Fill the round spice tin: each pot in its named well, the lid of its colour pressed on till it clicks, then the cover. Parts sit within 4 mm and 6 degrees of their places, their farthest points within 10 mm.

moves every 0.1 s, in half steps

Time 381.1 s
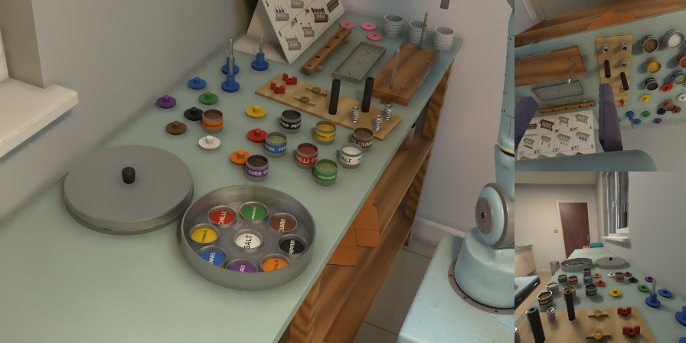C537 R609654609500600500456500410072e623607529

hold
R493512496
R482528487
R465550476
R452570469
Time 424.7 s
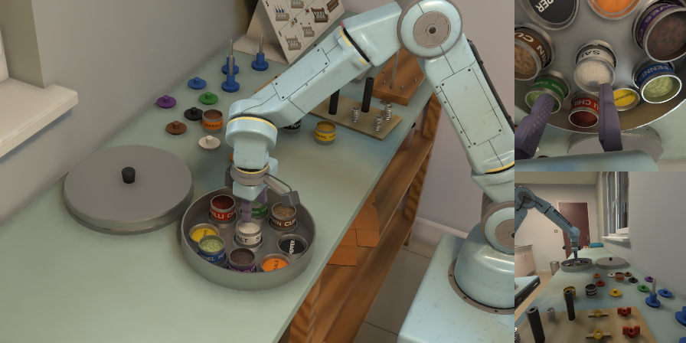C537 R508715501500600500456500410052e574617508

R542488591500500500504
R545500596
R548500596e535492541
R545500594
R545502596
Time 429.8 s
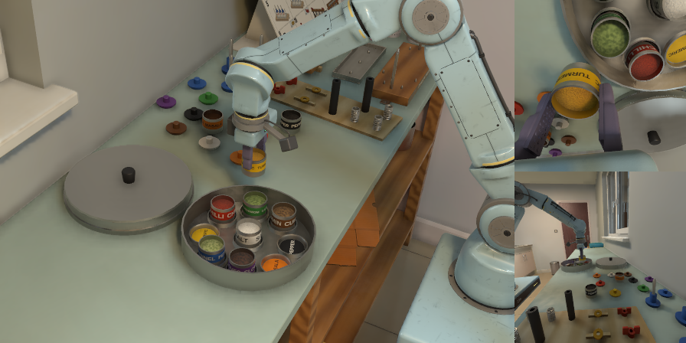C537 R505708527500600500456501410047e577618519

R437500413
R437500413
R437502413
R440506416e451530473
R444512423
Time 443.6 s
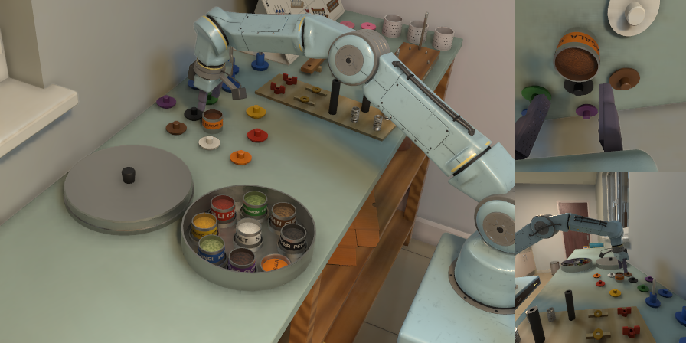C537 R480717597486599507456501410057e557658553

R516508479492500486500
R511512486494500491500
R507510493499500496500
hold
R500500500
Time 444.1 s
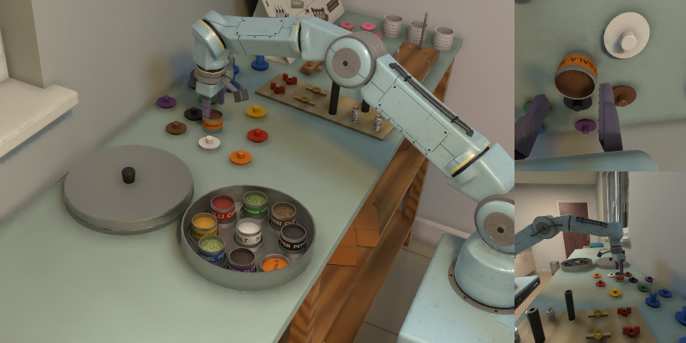C537 R482719593494600503456500410057e556659552

hold
R499504501
R500520503
R500536503
R501536504
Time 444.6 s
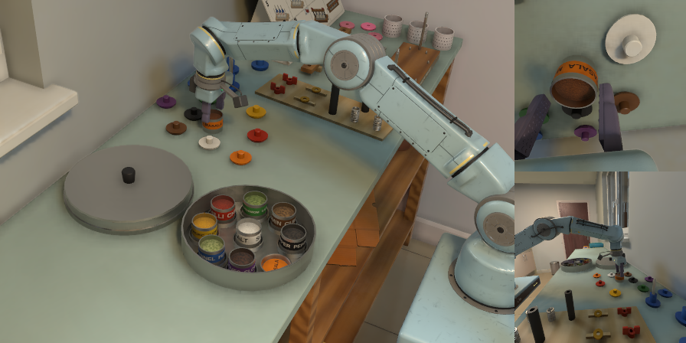C537 R482724594494600503456500410057e556660553

R501524504500500500484
R501512504
hold
hold
hold
hold
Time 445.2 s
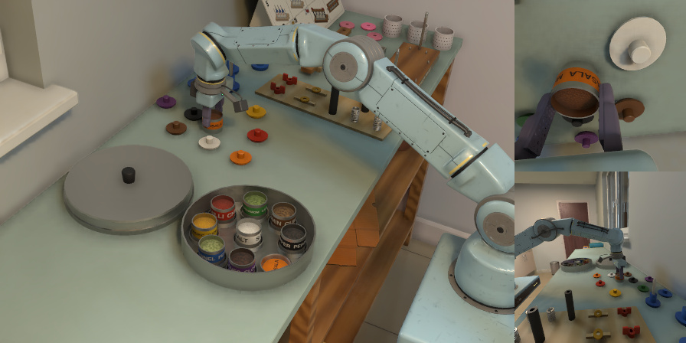C537 R482727595494600503456500410047e556662553

R500478500500500500490
R501452499
R506426486500498500500
R510418468500494500500
R519436442500492500500
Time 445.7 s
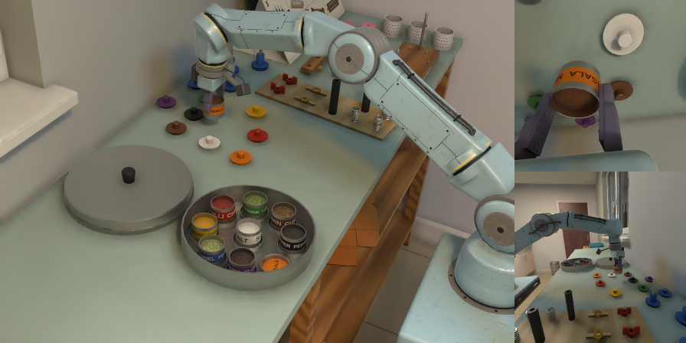C537 R484713591493600503457500410047e558654550

R527464420500492500500
R530486405500492500500
R532494398500492500500
R532500395499492499500e537438461
R533498397499492499500
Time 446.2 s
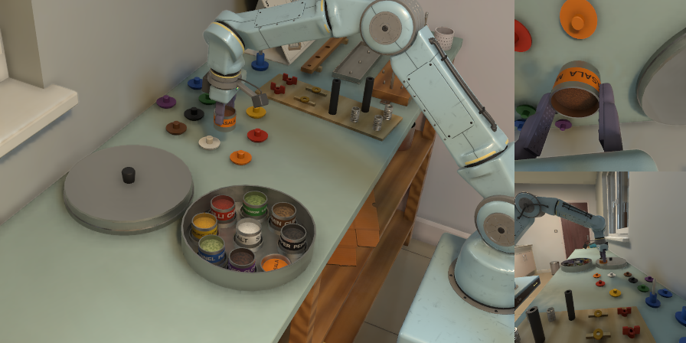C537 R492708566493600503464500407047e569633539

R533500400499492499500
R533498397500490500500
R533500397500490500500
R532498395500492500500
R530498397500492500500
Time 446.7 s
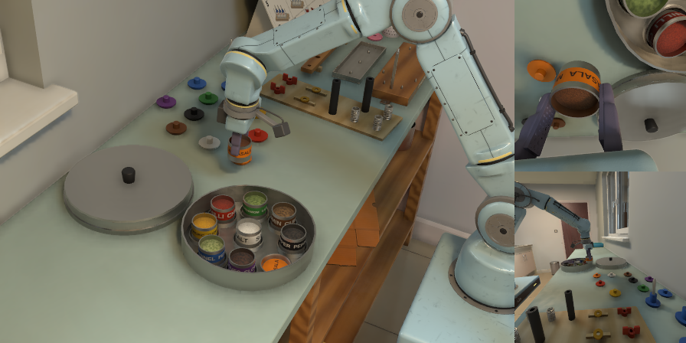C537 R501708538493600502472500404047e576621526

R532500398501492499500
R534500398499492499500
R532498398499490499500
R532498398500490500500
R532500395500492500500
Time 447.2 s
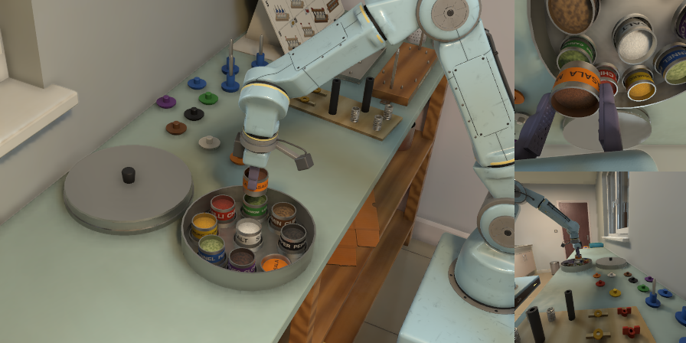C537 R510708511493600502480500402047e582614514

R533500397500492500500
R532500401500492500500
R530504403500492500500
R530510403499490499500
R523520429
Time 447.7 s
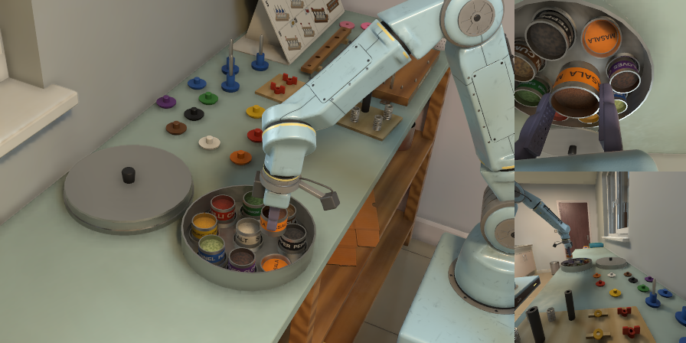C537 R519709483493600501488500401047e585610503

R511530463500498500500
R504524487
hold
R500500500
hold
hold
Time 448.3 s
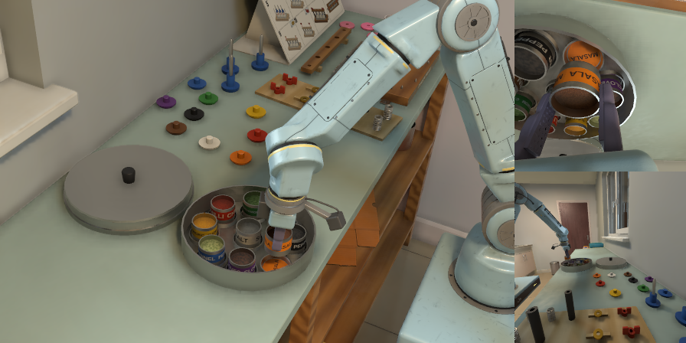C537 R520714478493600501489500401047e583611501

R500516500e487508507
R499538499
R499548501
R500542500
R500532500
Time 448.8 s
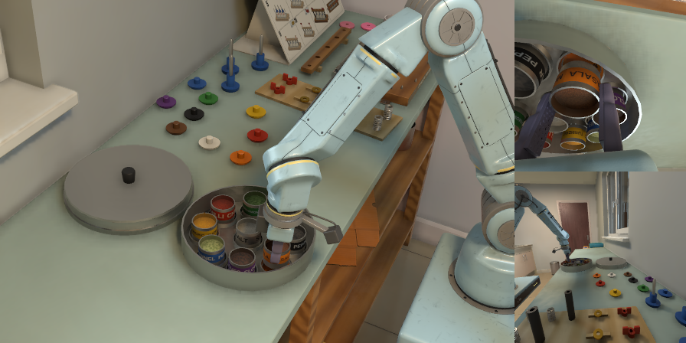C537 R520723478493600501489500401047e577615502

R500522500
R500512500
R500506500500500500510
R500502500500500500505
R501500499
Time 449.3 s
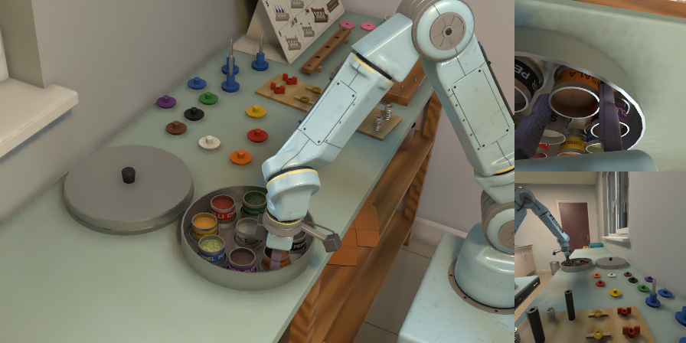C537 R520726478493600501489500401052e575616501

hold
hold
hold
R499480499
R497456500
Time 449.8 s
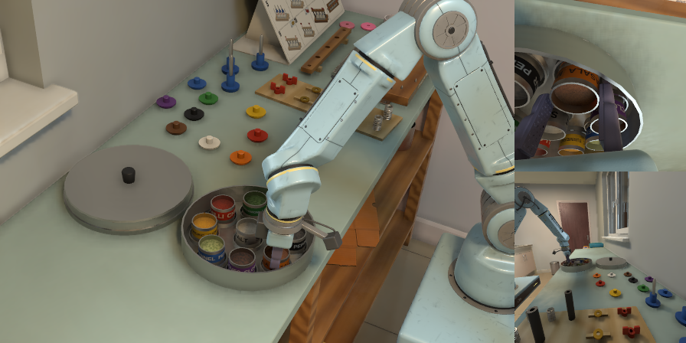C537 R520723478493600501489500401052e576615501

R496432516500504500500
R493424535500508497500
R487442564500510497500
R483474588500510497474
R480498602499510499500
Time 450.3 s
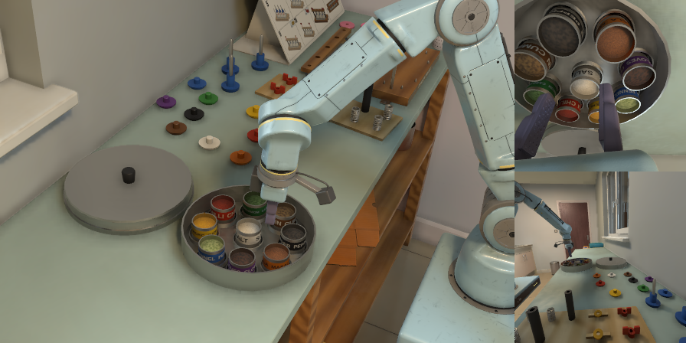C537 R517710493495600502481501402048e584611506

R478504603499512499500
R478504603500512497500
R480506602500510497500
R481506603499510499500
R481506603499510499500
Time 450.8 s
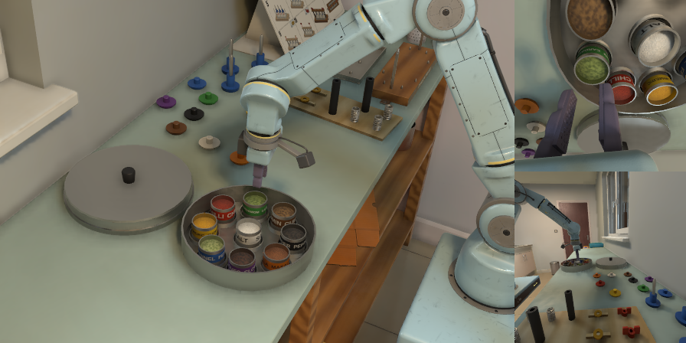C537 R511711521497600501472500404026e581615517

R480504602501510499500
R480504602501510499500
R478504603500512497500e483530554
R480504602499512499500
R478506603499510499500
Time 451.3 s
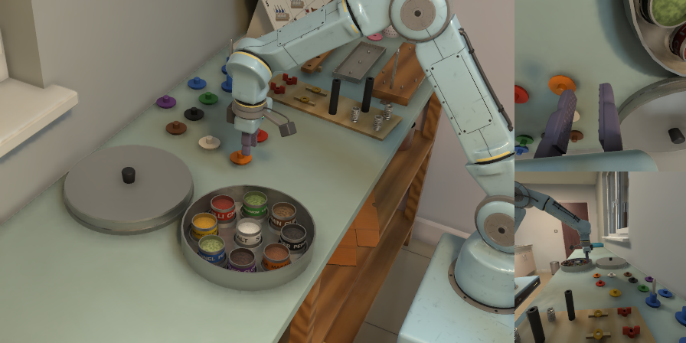C537 R505712549499600500462500408026e577622531

R480510599501510499500
R483530585501510499500
R487548569499508499500
R491554542499506499500
R497542514
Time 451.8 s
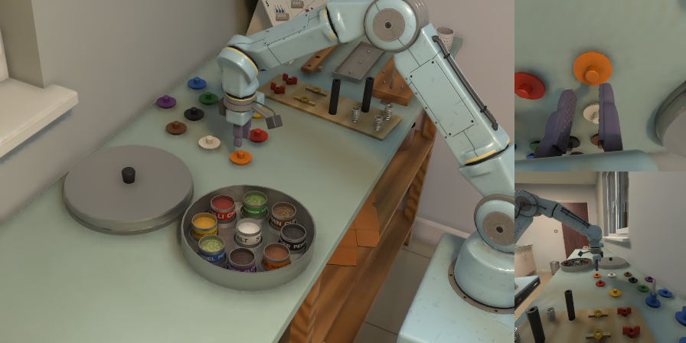C537 R501722567501600500455500411026e570634542

R500522500501500501500
hold
hold
hold
R500516497
R500532497
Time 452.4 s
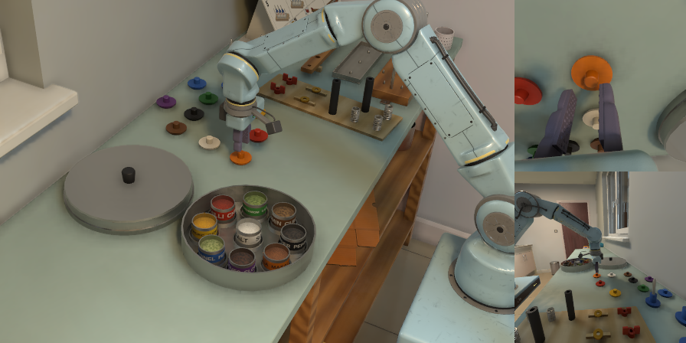C537 R501725567500600500456500410026e569635542

R501534499
R501524501500500500474
R503510503
R501502504
hold
